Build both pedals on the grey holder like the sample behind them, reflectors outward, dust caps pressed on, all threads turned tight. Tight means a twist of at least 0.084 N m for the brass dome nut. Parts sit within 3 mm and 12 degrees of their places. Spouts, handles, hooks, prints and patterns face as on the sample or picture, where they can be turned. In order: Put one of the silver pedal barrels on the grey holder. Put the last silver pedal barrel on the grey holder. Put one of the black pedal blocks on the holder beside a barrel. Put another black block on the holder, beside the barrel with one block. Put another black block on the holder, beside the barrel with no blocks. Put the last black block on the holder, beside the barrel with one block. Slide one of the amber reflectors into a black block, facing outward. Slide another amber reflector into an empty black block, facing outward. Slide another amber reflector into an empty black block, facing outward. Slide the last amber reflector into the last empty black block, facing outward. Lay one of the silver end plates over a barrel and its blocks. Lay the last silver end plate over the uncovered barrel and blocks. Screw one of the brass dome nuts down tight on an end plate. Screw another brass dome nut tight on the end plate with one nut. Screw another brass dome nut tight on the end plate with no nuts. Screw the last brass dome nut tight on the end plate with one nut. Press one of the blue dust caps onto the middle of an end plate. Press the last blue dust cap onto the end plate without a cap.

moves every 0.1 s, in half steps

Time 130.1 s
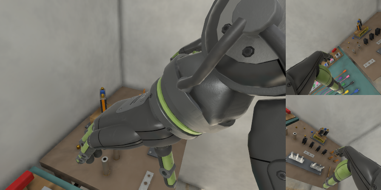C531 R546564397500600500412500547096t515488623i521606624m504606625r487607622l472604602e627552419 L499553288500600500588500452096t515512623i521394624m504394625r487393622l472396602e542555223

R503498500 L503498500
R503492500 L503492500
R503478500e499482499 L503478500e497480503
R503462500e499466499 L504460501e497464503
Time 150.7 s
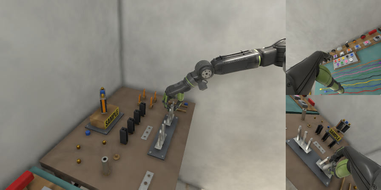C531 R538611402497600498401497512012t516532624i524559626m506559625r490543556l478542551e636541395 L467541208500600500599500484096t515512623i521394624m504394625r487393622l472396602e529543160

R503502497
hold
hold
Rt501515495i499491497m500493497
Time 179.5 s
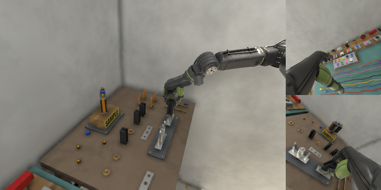C531 R535599396499600504406498534009t516529624i517562625m506545562r490543556l478542551e635543395 L467541207500600500599500484096t515512623i521394624m504394625r487393622l472396602e528543160

R501544499
R503546500
R503542500500500500500
R501532499
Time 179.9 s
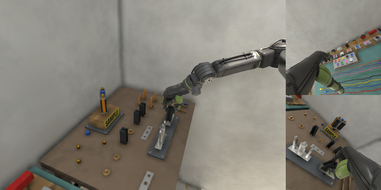C531 R535610396499600504406498534009t516529624i517562625m506545562r490543556l478542551e633543396 L467541207500600500599500484096t515512623i521394624m504394625r487393622l472396602e528543160

R501522499
hold
hold
R503498500
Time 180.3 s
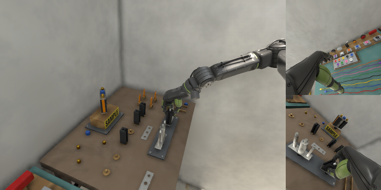C531 R535613396499600504406498534009t516529624i517562625m506545562r490543556l478542551e631543397 L467541207500600500599500484096t515512623i521394624m504394625r487393622l472396602e528543160

hold
Rt501515496i501485495
Rt500505499i500495499
Rt500499500i500501500
Rt500497500i501503500
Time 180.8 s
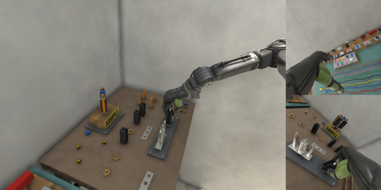C531 R535613396499600504406498534010t516528624i516563626m506545562r490543556l478542551e632543397 L467541207500600500599500484096t515512623i521394624m504394625r487393622l472396602e528543160

Rt500495500i501505500
Rt499492500i500509500m500499505r500498503l501498502
Rt499495500i499507500m500499506r500499503l500499503
Rt499498500m500501507r500498506l501498506
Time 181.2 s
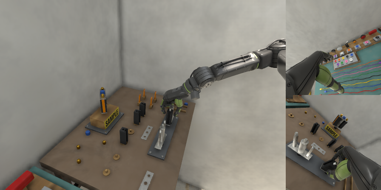C531 R535613396500600504406498534022t516521624i516572626m506544567r490542558l478541553e632543397 L467541207500600500599500484096t515512623i521394624m504394625r487393622l472396602e528543160

Ri499500500m500500506r500499504l500499504
Rm500499505r500500502
Rr500500502l500500502
Rm500500502
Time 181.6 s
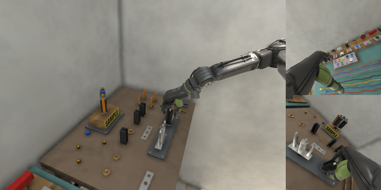C531 R535613396499600504406498534021t515521624i515572626m506543573r490541563l478540558e632543397 L467541207500600500599500484096t515512623i521394624m504394625r487393622l472396602e528543160

R501494499r500500502
R501480499r500500502l500500501
R501464499500502500500e508504497
R501454499500510500500r500499501l501500501e507508498
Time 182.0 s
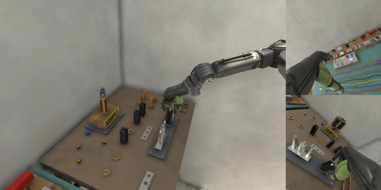C531 R535608396500600504407498535021t515521624i515572626m506543574r490541565l478539559e633543396 L467541207500600500599500484096t515512623i521394624m504394625r487393622l472396602e528543160

R499452499500520500500r500499501
R493456504500530500500
R489464509499534501500
R482472513499536501500
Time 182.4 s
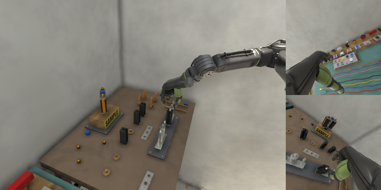C531 R533600397500600503417498555021t515521624i515572626m506544574r490540566l479539559e630544397 L467541207500600500599500484096t515512623i521394624m504394625r487393622l472396602e529543160

R478478518500536500500
R475484518500536500500
R474488519500538500500
R472494521500538500500
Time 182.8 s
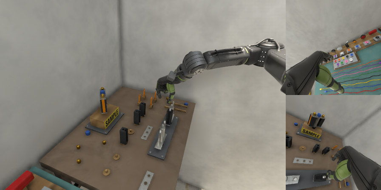C531 R528597401500600502432499574021t515521624i515572626m506544574r490540566l479539559e620544400 L467541207500600500599500484096t515512623i521394624m504394625r487393622l472396602e529543160

R474496522501536501500
R475498520501536501500
R474500519500536500500
R472504521500536500500
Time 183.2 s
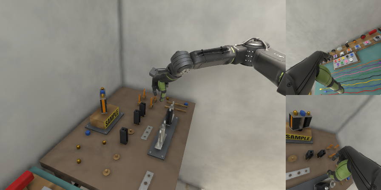C531 R521597406501600502458498591021t515521624i515572626m506544574r490540566l479539559e608544402 L467541207500600500599500484096t515512623i521394624m504394625r487393622l472396602e529543160

R474506522500536500500
R475508520499536501500
R474508519500536503500
R475508518501536501500
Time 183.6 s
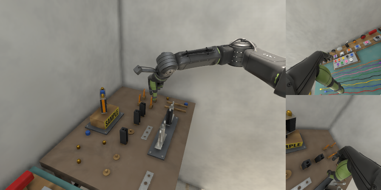C531 R516599410500600501481499598021t515521624i515572626m506544574r490540566l479539559e596545402 L467541207500600500599500484096t515512623i521394624m504394625r487393622l472396602e529543160

R476510519500536500500
R476512519500536500500e442500492
R476514519500538500500e442498489
R478514518501538501500
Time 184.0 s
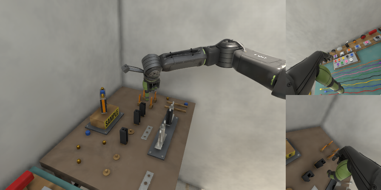C531 R509603415501600501512499599021t515521624i515572626m506544574r490540566l479540559e584545400 L467541207500600500599500484096t515512623i521394624m504394625r487393622l472396602e529543160

R479518516501536501500
R482522516500536500500
R483524515499534501500
R489528509499520501500
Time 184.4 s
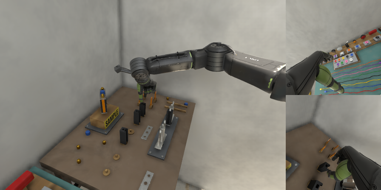C531 R505608419500600500537500593021t515521624i515572626m506544574r490540566l479539559e573547396 L467541207500600500599500484096t515512623i521394624m504394625r487393622l472396602e529543160

R496528504501506501500
R501518501
hold
R501496499500500500500
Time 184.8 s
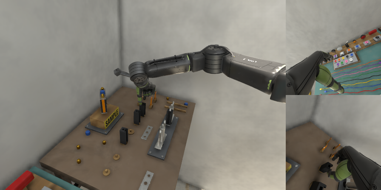C531 R505612419500600500537500593021t515521624i515572626m506544574r490540566l479539559e571549395 L467540207500600500599500484096t515512623i521394624m504394625r487393622l472396602e529543160

hold
hold
hold
hold
R501508499
